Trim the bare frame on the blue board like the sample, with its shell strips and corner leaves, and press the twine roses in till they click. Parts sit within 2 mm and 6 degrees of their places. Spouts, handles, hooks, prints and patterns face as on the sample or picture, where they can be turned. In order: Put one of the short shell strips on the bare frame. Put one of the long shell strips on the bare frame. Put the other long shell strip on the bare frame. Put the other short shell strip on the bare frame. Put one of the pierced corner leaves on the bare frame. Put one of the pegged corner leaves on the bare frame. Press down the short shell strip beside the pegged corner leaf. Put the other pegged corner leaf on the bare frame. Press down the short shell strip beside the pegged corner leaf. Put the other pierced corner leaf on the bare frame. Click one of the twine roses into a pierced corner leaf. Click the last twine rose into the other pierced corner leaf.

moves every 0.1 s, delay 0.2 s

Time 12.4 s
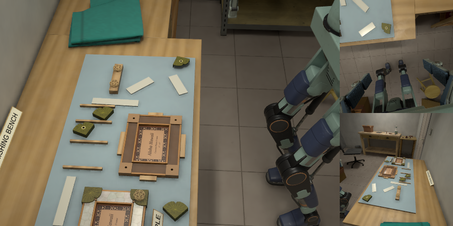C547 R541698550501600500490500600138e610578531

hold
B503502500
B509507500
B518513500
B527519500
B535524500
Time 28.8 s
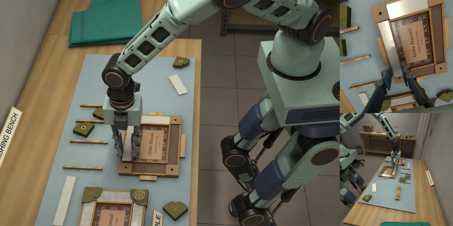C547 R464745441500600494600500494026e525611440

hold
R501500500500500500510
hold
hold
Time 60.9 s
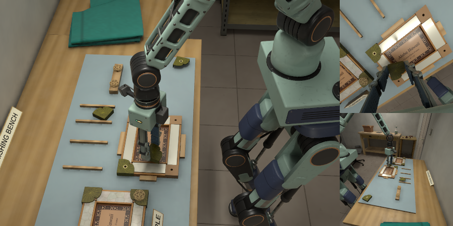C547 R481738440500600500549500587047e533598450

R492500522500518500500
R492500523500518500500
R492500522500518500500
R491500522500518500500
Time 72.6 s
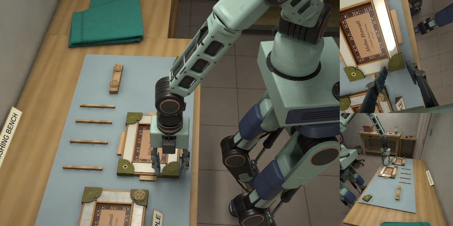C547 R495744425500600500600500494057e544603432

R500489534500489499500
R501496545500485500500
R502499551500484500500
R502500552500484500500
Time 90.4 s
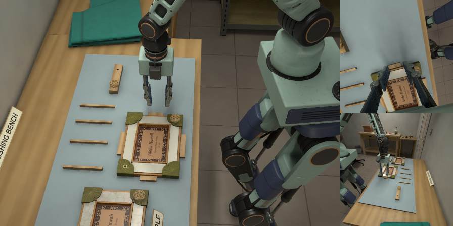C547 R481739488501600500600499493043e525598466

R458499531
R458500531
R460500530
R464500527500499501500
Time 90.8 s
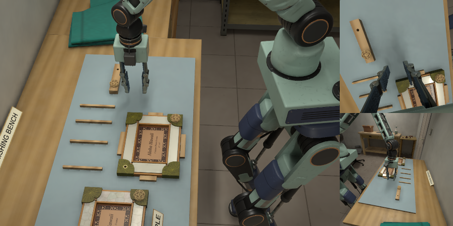C547 R466738500501600500600499493043e517604470

R472500520
R483500512
R492499505
hold
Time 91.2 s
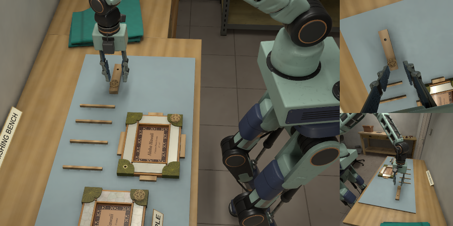C547 R449738513501600500600499494043e507614478

hold
hold
R501506500
R501511500500501500500
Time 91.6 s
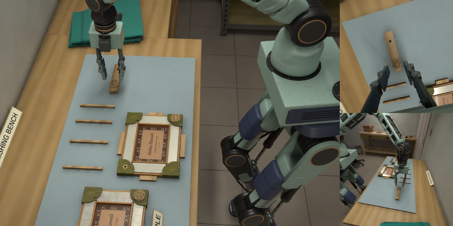C547 R448738514501600500600499494043e507614478

R500513500
R500513499
R500510500
R500506500500500501500
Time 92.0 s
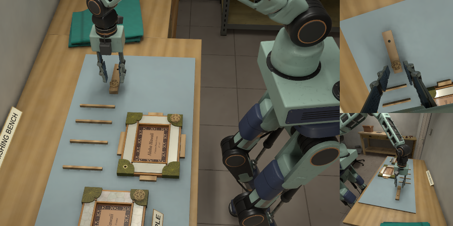C547 R448743513501600500600499493043e505617478

R500503500
hold
hold
R500500500500500500476
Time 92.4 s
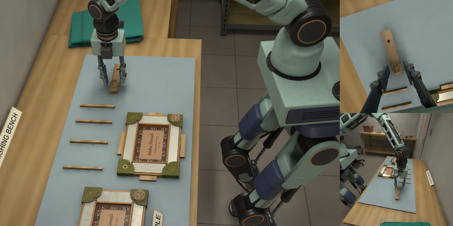C547 R448745513500600500600500493043e505618479

hold
hold
hold
hold
hold
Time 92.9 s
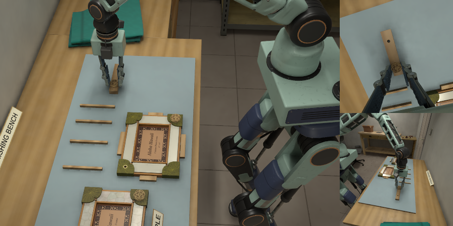C547 R448745513500600500600500493028e505618479

R500499500
R500494500
R500489499
R501483496
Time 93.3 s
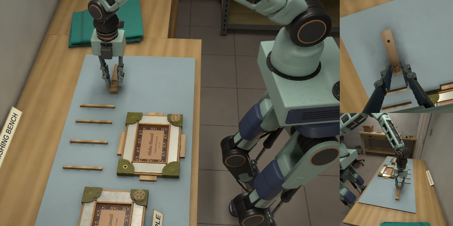C547 R448745513500600500600500493028e505618479

R502481492
R504486481
R506493469
R508497458e511493472
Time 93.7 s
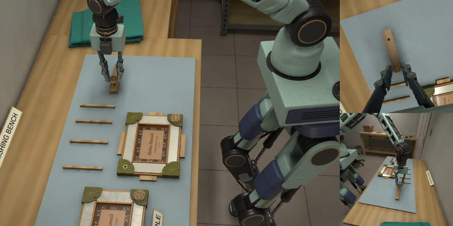C547 R449737511500600500600500493028e509612475

R510499453e512494470
R510500451e513494473
R510500450
R510500449
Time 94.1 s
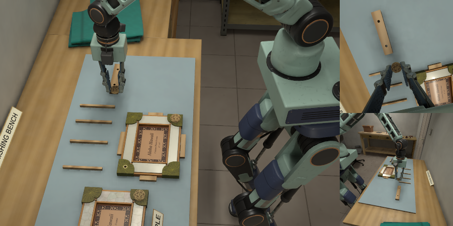C547 R452736494500600500600500493028e513610466

R510500450
R510500451
R510500450
R510500450
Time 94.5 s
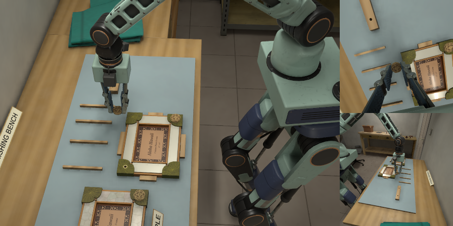C547 R456736470500600501600500493028e520607452

R510500450
R510500451
R509501452
R508503458
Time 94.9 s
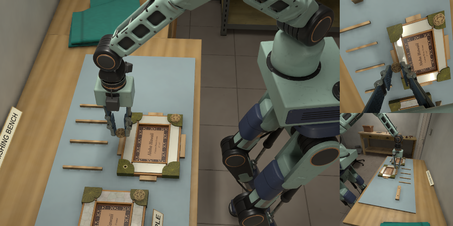C547 R460736450500600501600500493028e525608444

R506505468
R503506482
R501506493
hold
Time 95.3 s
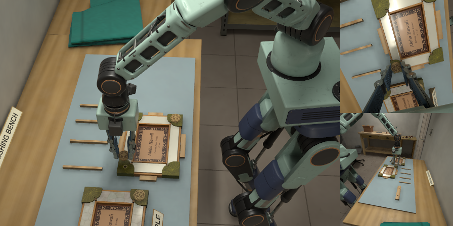C547 R463738431500600501600500493028e529611435

hold
R500500500
hold
R500501500
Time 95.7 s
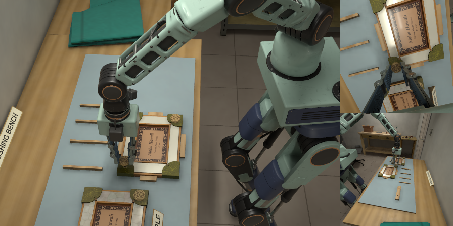C547 R463739430500600500600500493028e529611435

R500504500
R500507500500500499500
R500508500
R500507500
R500507500
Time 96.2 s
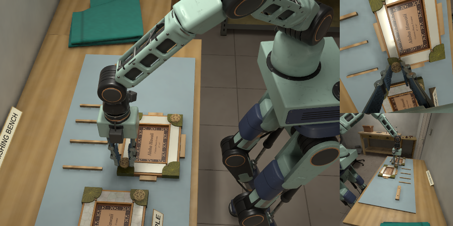C547 R463742430501600500600499493028e528613434

R501509500
R500510500
R500509500
R500508500
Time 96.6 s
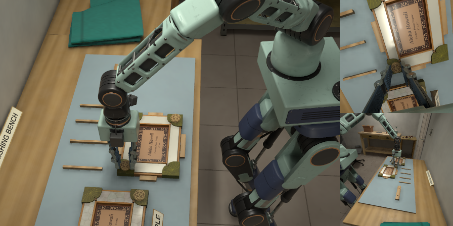C547 R463745430501600500600499493028e527614434

hold
hold
R500505500
R500501500501500500510
hold
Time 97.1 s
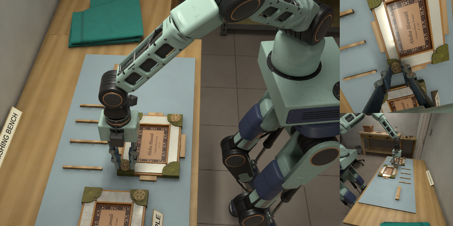C547 R463745430501600500600499493028e526614434

hold
R500499500
R500498500
R500494500
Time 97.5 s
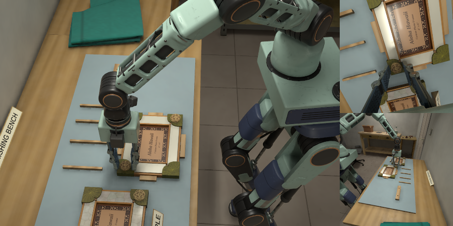C547 R463745430501600501600499493038e527614434

R500488500
R501479500
R502472500500500500532
R505466500
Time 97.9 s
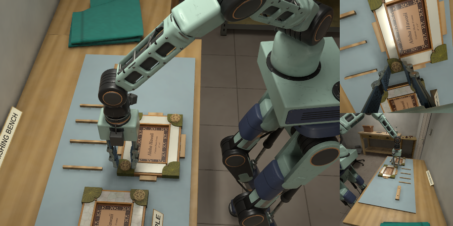C547 R463742430500600501600500493038e528613434

R509463501
R512461501
R514462502
R514467502
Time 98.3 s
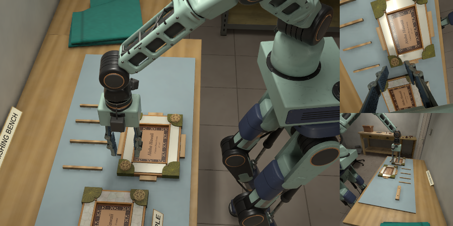C547 R466728430500600500600500493056e535604437

R513473502500500499500
R510481501
R506489501
R503496500
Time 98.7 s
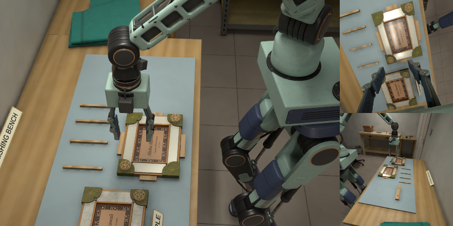C547 R472713431500600500600500493070e544595442

hold
hold
hold
hold
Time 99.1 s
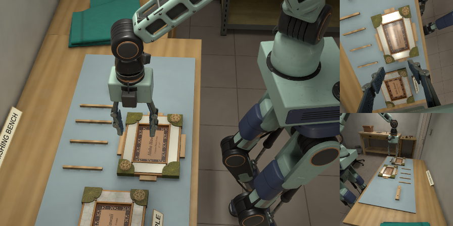C547 R473710431501600500600499493070e546593443

hold
hold
hold
hold
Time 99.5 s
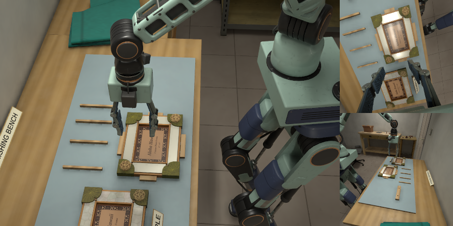C547 R473710431501600500600499493070e546593443

hold
hold
hold
hold
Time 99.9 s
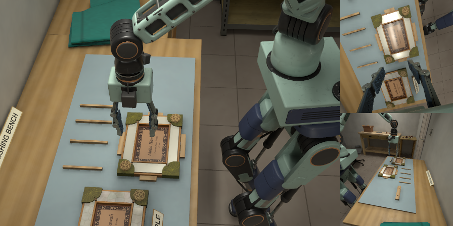C547 R473710431501600500600499493070e546593443

done
